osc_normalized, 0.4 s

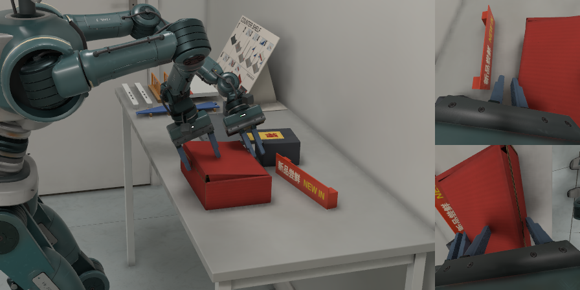R 447 -5 867, 34 0 -94, -94 0 -34, 75. L 613 30 858, 24 -57 -78, -95 0 -30, 16. Base. Camera -7 -1733 1594, 26 90 -36, 96 -27 1

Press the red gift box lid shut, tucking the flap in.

[-0.002, 0.002, -0.138, 0.004, -0.223, 0.000, -0.36, 0.000, 0.000, 0.000, 0.000, 0.000, 0.000, 0.71, 0.000, 0.000, 0.000]
